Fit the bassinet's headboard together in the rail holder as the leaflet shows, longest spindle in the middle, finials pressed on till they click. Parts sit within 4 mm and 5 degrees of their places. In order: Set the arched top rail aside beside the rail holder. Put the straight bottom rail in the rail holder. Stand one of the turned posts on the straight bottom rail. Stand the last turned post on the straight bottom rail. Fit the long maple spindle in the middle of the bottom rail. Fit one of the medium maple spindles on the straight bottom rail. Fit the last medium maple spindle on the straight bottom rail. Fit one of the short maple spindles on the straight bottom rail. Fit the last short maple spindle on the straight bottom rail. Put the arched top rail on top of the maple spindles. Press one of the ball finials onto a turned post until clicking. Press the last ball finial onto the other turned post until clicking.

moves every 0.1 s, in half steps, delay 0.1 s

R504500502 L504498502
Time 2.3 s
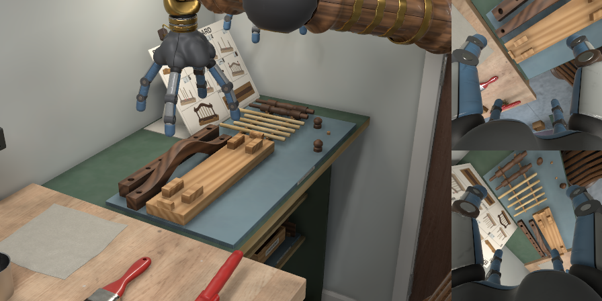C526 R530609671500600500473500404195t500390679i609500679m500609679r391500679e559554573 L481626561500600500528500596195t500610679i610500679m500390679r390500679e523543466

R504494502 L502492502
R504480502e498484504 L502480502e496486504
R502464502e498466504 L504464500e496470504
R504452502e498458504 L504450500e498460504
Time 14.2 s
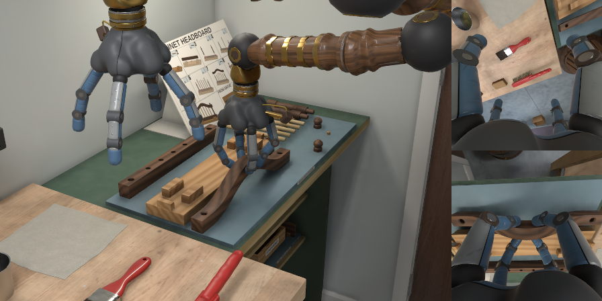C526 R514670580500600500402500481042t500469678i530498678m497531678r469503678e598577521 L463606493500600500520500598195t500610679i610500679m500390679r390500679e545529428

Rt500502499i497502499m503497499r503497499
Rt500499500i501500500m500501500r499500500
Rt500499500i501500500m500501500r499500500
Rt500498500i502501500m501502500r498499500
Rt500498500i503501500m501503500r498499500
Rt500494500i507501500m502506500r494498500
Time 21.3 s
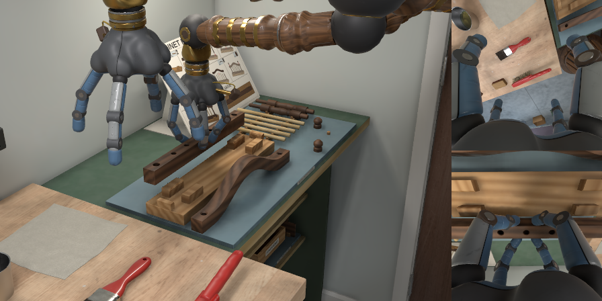C526 R486664604499600500403499478045t500467677i531497678m497532678r467503677e570576546 L463606493500600500520500598195t500610679i610500679m500390679r390500679e545529428

R548502465r510490496
R535508476
R519508487i489510495m509489495
R510506495
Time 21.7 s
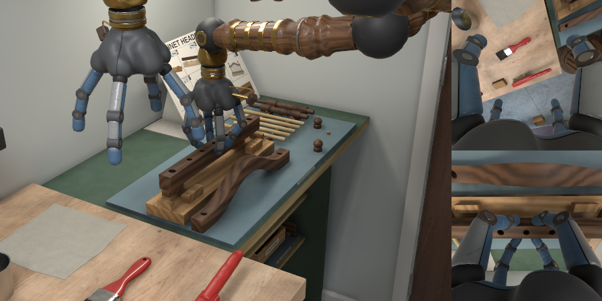C526 R495665597499600500402499478045t500467677i531497678m497531678r467502677e578576536 L463606493500600500520500598195t500610679i610500679m500390679r390500679e545529428

hold
hold
R504496500m510488495
hold
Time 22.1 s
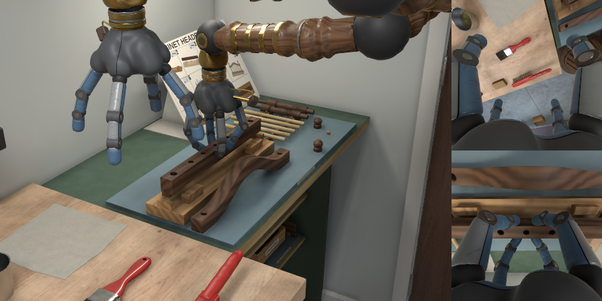C526 R495666596500600500402500478045t500467677i531497678m497532678r467502677e579576536 L463606493500600500520500598195t500610679i610500679m500390679r390500679e545529428

hold
Rm511488495
hold
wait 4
R502504502500500502500
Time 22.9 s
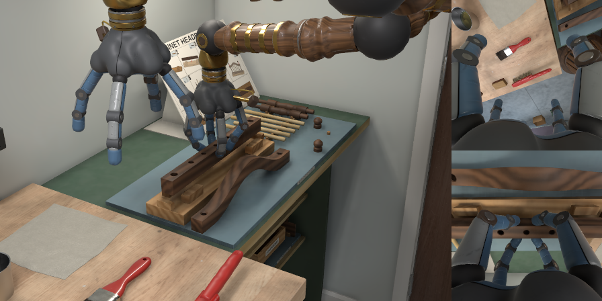C526 R495666596500600500402500478045t500467677i531497678m497532678r467502677e579576536 L463606493500600500520500598195t500610679i610500679m500390679r390500679e545529428

R502512504502500502500
R502514502
R502514502
R502520502
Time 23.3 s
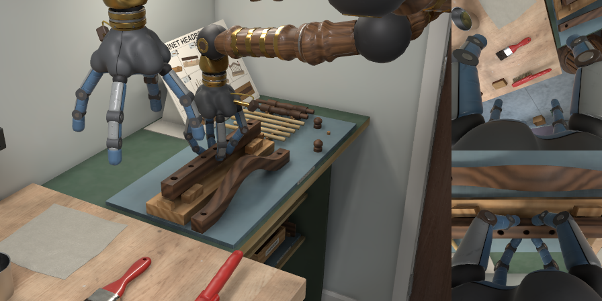C526 R495669596499600501402500478045t500467677i531497678m497532678r468502677e579578536 L463606493500600500520500598195t500610679i610500679m500390679r390500679e545529428

R502522502
R502518502
R502512502
hold
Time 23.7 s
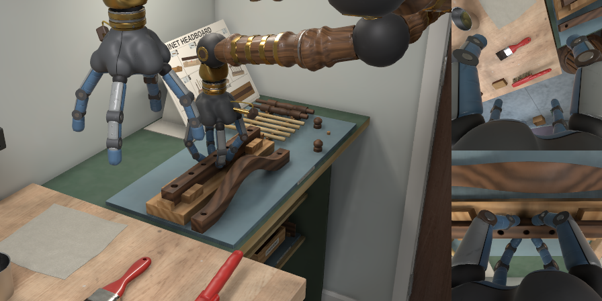C526 R495674596500600501402500478045t500467677i531497678m497532678r468502677e579580537 L463606493500600500520500598195t500610679i610500679m500390679r390500679e545529428

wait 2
R502502502t500506498i492508497m508491496r507493497
Rt500502499i497503499m503497499r503497499
Rt500499500i501500500m500501500r499500500
Rt500499500m500501500r499500500
Rt500498500i502501500m501502500r498499500
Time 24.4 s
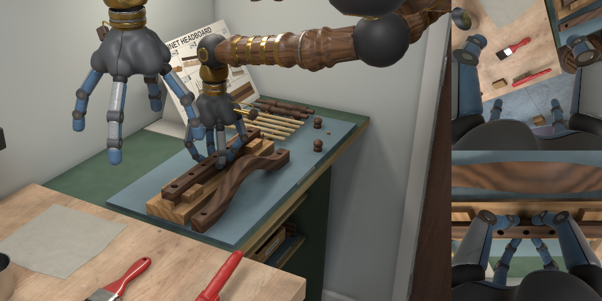C526 R495674596499600501402499478046t500466678i531496678m496532678r467503678e579580537 L463606493500600500520500598195t500610679i610500679m500390679r390500679e545529428

Rt500498500i503501500m501503500r498499500
Rt500496500i504501500m501504500r496499500
Ri504501500
Ri502501500r498500500
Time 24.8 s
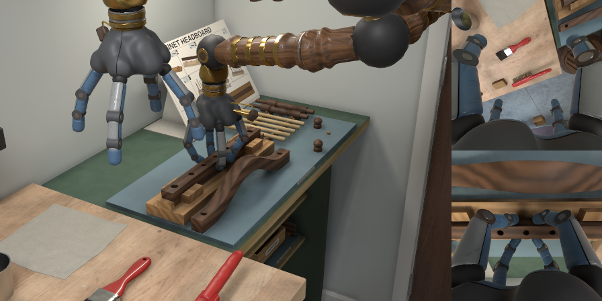C526 R495675596499600501402500478053t500463678i535497678m497535678r464502678e579580537 L463606493500600500520500598195t500610679i610500679m500390679r390500679e545529428

Ri504501500m501504500r498499500
Ri503502501m502503501r498499501
R504494500t500499501i503502501m502503501r498498501
R504486502
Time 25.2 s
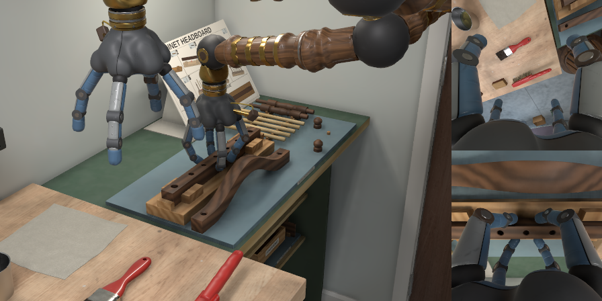C526 R495675596499600501402500478059t500461678i539499678m498539679r461501678e579580537 L463606493500600500520500598195t500610679i610500679m500390679r390500679e545529428

R504472506m501501500
R505460514i501501500r499500500e492490504
R509454528498500498500r499500500
R514458543496500496500
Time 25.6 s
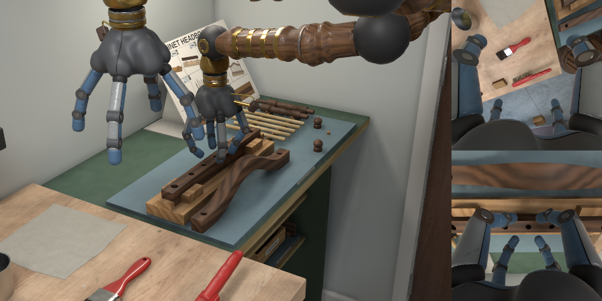C526 R495668598499600501403499478061t500460679i540500679m500540679r460500679e579578536 L463606493500600500520500598195t500610679i610500679m500390679r390500679e545529428

R517468563496500494500
R520478581496500492500
R525490593493500490500
R527498599493500490500e450506569
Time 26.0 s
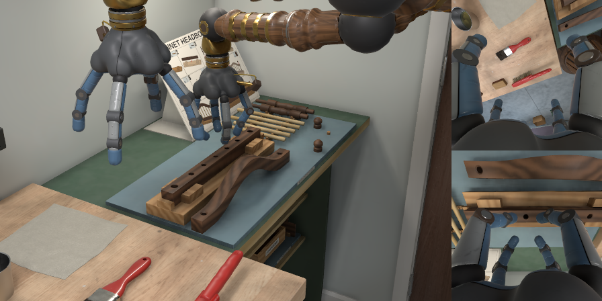C526 R499662612504600497403503478061t500460679i540500679m500541679r460500679e573574542 L463606493500600500520500598195t500610679i610500679m500390679r390500679e545529428

R529502601495500490500e454512571
R529502601495500490500e454512577
R527502601493500490500
R527502603493500490500
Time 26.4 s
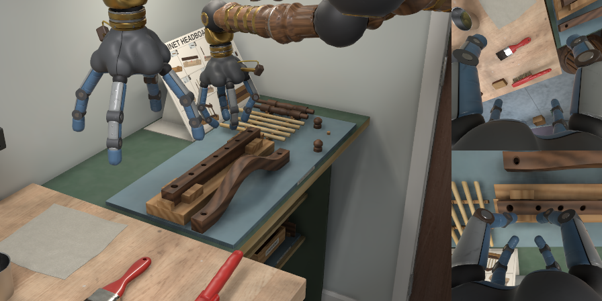C526 R505663634511599493403509477061t500460679i540500679m500541679r459500679e563575556 L463606493500600500520500598195t500610679i610500679m500390679r390500679e545529428

R529504603493500490500
R529504603495500490500
R527502601495500490500
R529502601493500490500e475514599
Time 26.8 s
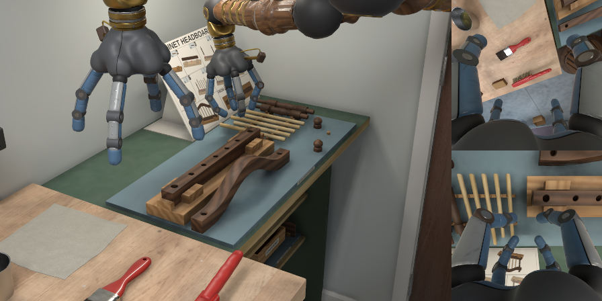C526 R511664656519597488404516476061t500460679i540500679m500541679r459500679e554576575 L463606494500600500520500598195t500610679i610500679m500390679r390500679e545529428

R529502601494500492500
R529504601496500492500
R527502601495500490500
R529504601495500490500
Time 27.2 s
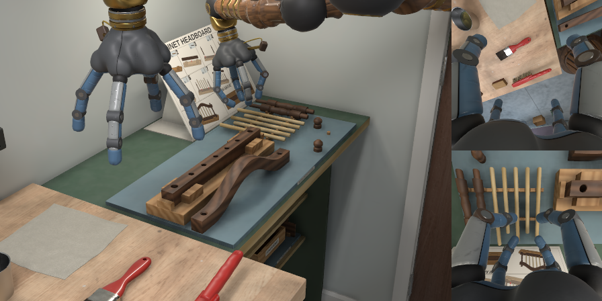C526 R517664678526595484406522475061t500460679i540500679m500541679r459500679e550578597 L463606493500600500520500598195t500610679i610500679m500390679r390500679e545529428

R527506601494500492500
R527510597494500492500
R525518587496500494500
R522526573498500494500
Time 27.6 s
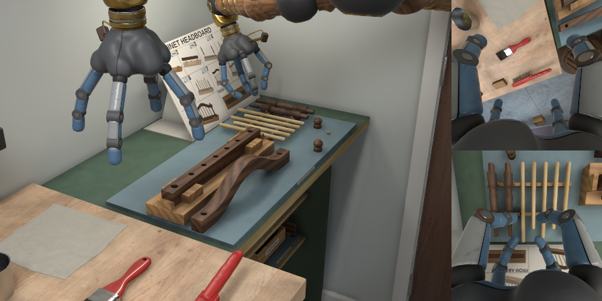C526 R523666699533592479407527474061t500460679i540500679m500541679r459500679e549579621 L463606494500600500520500598195t500610679i610500679m500390679r390500679e545529428

R517530553498500496500
R512530535
R507522518500500500500
R504514506
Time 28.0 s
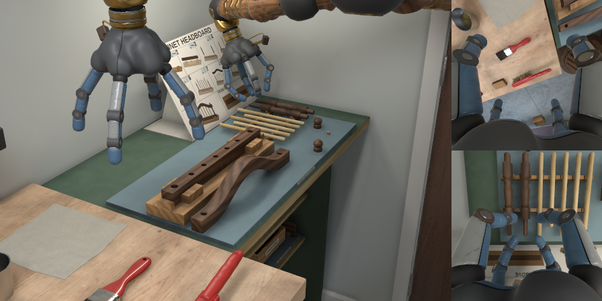C526 R526673709536590477408530473061t500460679i540500679m500541679r459500679e553582638 L463606494500600500520500598195t500610679i610500679m500390679r390500679e545529428

R504506500
R504502500
hold
hold
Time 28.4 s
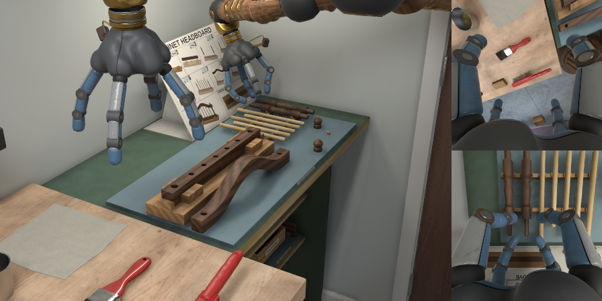C526 R526674710536591477408530474061t500460679i540500679m500541679r459500679e553583639 L463606493500600500520500598195t500610679i610500679m500390679r390500679e545529428

Rt500503500i498500500m500497500r502500500
Rt500508500i492500500m500491500r508500500
Rt500512500i488500500m500488500r511500500
Rt500512500i488500500m500487500r512500500
Rt500502500i495500500m500498499r505500500
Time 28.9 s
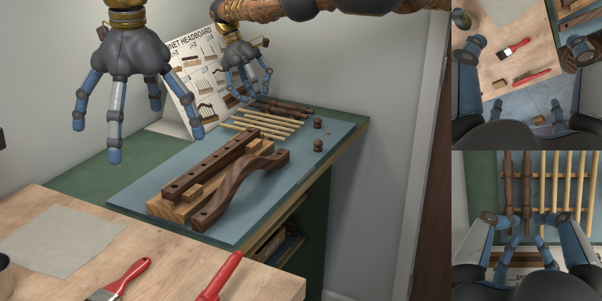C526 R526674710536591477408530474043t500469679i532500679m500532679r467500679e553583639 L463606494500600500520500598195t500610679i610500679m500390679r390500679e545529428

Rt500504498i494500497m500493497r506500497
Rt500503500i498500500m500497500r502500500
Rt500501500i499500500m500499500r501500500
Rt500503499i494500498m500496498r506500498
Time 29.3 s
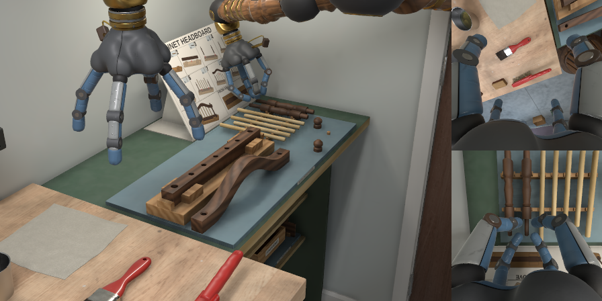C526 R526674710536591477408530474031t500475678i526500678m500526678r473500678e553583639 L463606494500600500520500598195t500610679i610500679m500390679r390500679e545529428

Rt500501500i499500500m500499500r501500500
Rt500501500
Rt500503499i496500499m500495499r503500499
Rt500508496i489500495m500489494r511500495
Rt500499501i502500501m500501501r498500501
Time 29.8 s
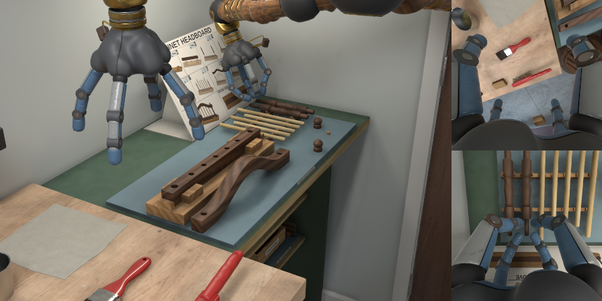C526 R526674710536591477408530474028t500476678i524500678m500524678r475500678e553583639 L463606494500600500520500598195t500610679i610500679m500390679r390500679e545529428

Rt500500501i499500500m500499500r501500500
Rt500496503i506500504m500506504r495500504
Rt500501500i499500500m501500500r501500500
Rt500499501i502500502m500503502r498500502
Ri501500501m500502501
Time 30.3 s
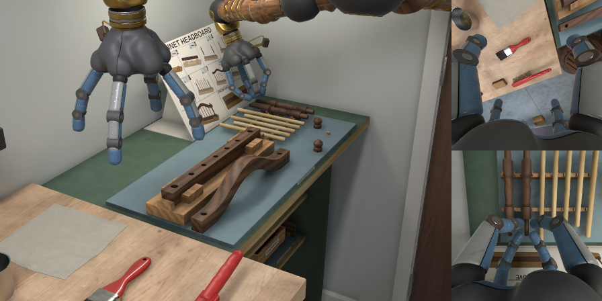C526 R526674710536591477408530474027t500477679i523500679m500523679r476500679e553583639 L463606494500600500520500598195t500610679i610500679m500390679r390500679e545529428

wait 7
R504512498
R504524498
R504530500
R502528500
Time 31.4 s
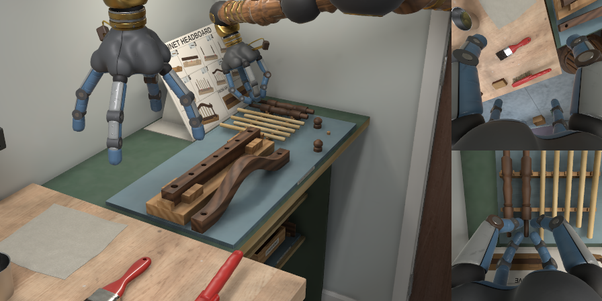C526 R526677709536591477408530474027t500477679i523500679m500523679r476500679e554585639 L463606493500600500520500598195t500610679i610500679m500390679r390500679e545529428

R502526500
R502522500502500502500
R504512500
hold
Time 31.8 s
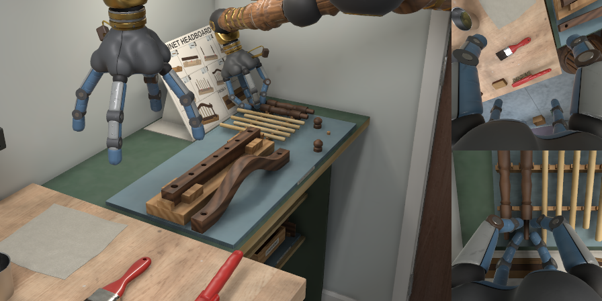C526 R526683710536591478408530474027t500477679i523500679m500523679r476500679e555587641 L463606494500600500520500598195t500610679i610500679m500390679r390500679e545529428

hold
hold
Rt500501500i499500500r501500500
Rt500506500i495500500m500495500r506500500
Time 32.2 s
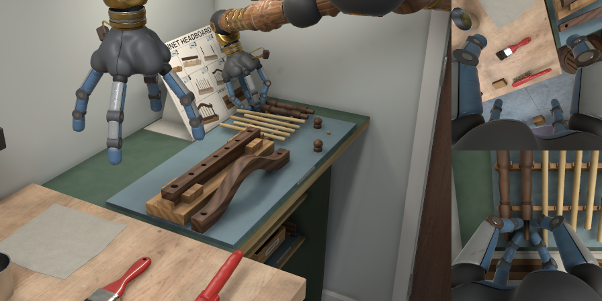C526 R526683709536591478408530474027t500477679i523500679m500523679r476500679e555588641 L463606494500600500520500598195t500610679i610500679m500390679r390500679e545529428

hold
Rt500506500i494500500m500495500r506500500
Rt500501500i494500500m500495500r506500500
Ri499500499m500499499r506500499
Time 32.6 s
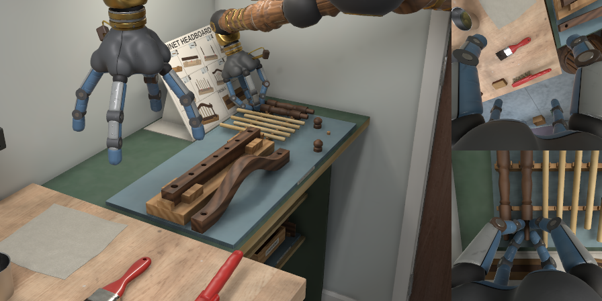C526 R526683709536591478408530474019t500482680i520500680m500520679r481500679e555588641 L463606494500600500520500598195t500610679i610500679m500390679r390500679e545529428

Rt500504498i495499497m500496498r504500497
R504490500
R504476500r502501498
R506462498
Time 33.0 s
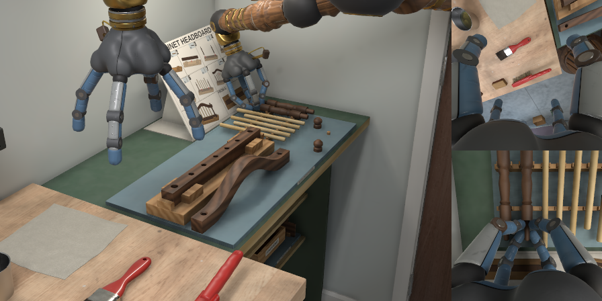C526 R526683709536591478408530474017t500483679i519501679m501519679r483500679e555587640 L463606494500600500520500598195t500610679i610500679m500390679r390500679e545529428

R510454495
R516446491
R521440487e488486471
R531434482i498498499m498497498r503501498
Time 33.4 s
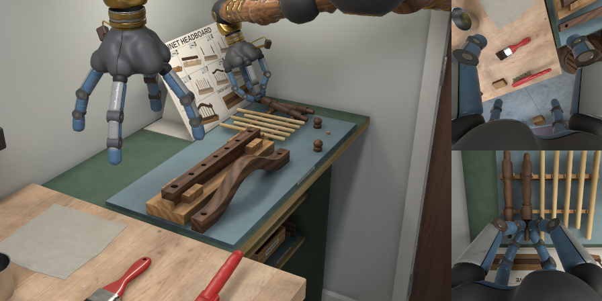C526 R527673708535591478408529474015t500484679i517501679m501518679r483500679e552583635 L463606494500600500520500598195t500610679i610500679m500390679r390500679e545529428

R539428480
R545426474i499500500m499498499r503500499
R551432471m500499500r502500500e486462455
R556440467e486454455
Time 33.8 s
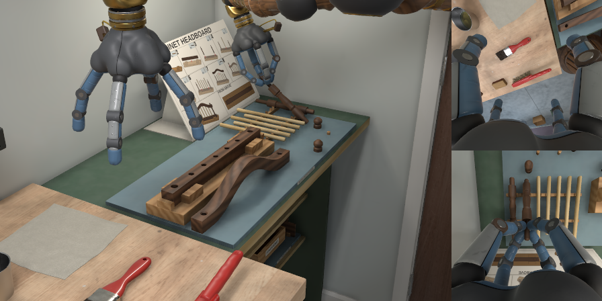C526 R535658704534591479408529474012t500485678i515499678m500517678r484500678e549578623 L463606494500600500520500598195t500610679i610500679m500390679r390500679e545529428

R558450467m500498499r502500499e492468454
R554462469i498500499
R547472476t500501500
R533484484
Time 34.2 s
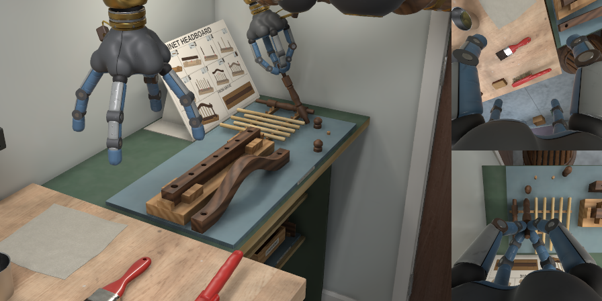C526 R547647696534591479408529474011t500486678i515500678m500516678r485500678e547571611 L463606493500600500520500598195t500610679i610500679m500390679r390500679e545529428

R516494495m500499500
hold
hold
hold
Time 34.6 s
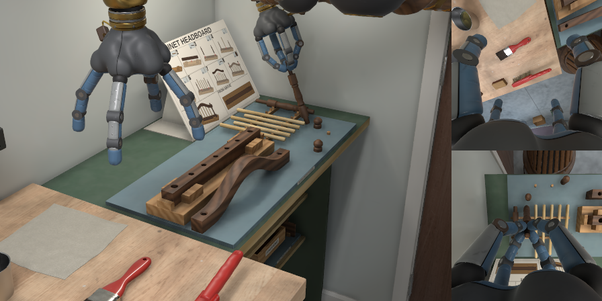C526 R551645694535591478408529474010t500486678i515500678m500516678r486500678e547570608 L463606493500600500520500598195t500610679i610500679m500390679r390500679e545529428

hold
R504492502t500502499i496500498m500496498r504500498e498488504
R502484500t500510494i484500491m500485491r515500491e496476504
R498474492t500519487i472500481m500473481r527500481e494458498
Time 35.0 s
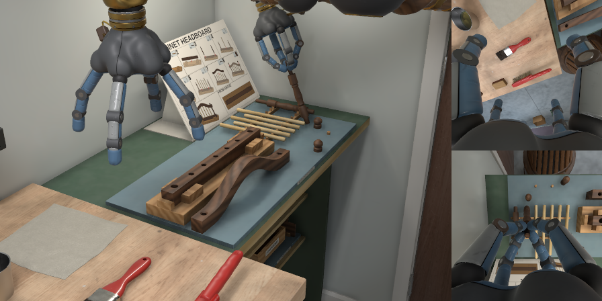C526 R551645694536591478408530474010t500486678i515500678m500516678r486500678e547569608 L463606493500600500520500598195t500610679i610500679m500390679r390500679e545529428

R491464482t500523484i466501474m500468476r533500475e495458486
R482454465500500502500
R473452449502500504500i468500475
R464454432504500506500
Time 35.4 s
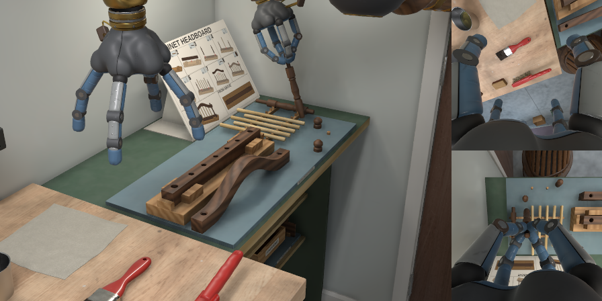C526 R548638690535591478408529474005t500489677i513500677m500513676r488499676e546560604 L463606494500600500520500598195t500610679i610500679m500390679r390500679e545529428

R460458420504500506500
R456460416502500506500r532501476
R454464416502500506500e516456431 Le492504508
R454466416502500506500e519440435
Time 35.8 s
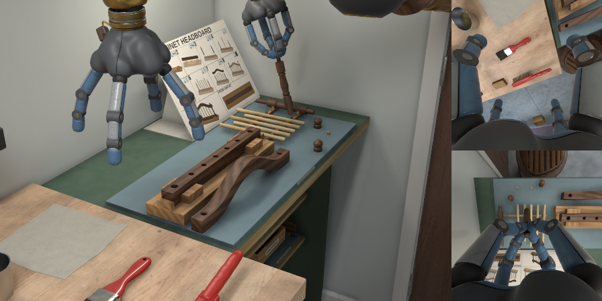C526 R539628673530593482407525475005t500489677i512500677m500513676r488499676e548554587 L463606493500600500520500598195t500610679i610500679m500390679r390500679e545529428

R453466414502500506500e523448435
R455466414502500506500e525468437
R455464414502500508500e527482437
R453464414502500508500e529484438
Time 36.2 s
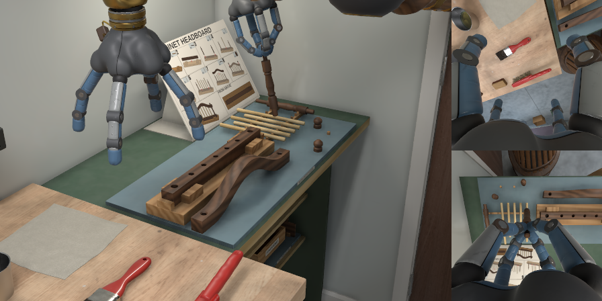C526 R528621654526595484406522475005t500489677i512500677m500513676r488500676e553543571 L463606493500600500520500598195t500610679i610500679m500390679r390500679e545529428

R454466416502500506500e529482444
R456466416502500506500
R454464416502500508500
R455464414502500508500
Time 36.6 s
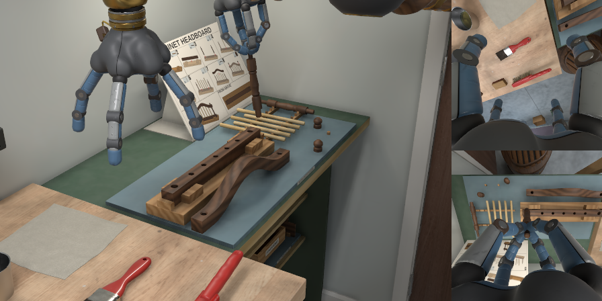C526 R517614635521597487405518476005t500489677i512500677m500513676r488500676e560539557 L463606493500600500520500598195t500610679i610500679m500390679r390500679e545529428

R455466414502500508500
R453468414502500508500
R453470414504500508500
R453478412504500508500
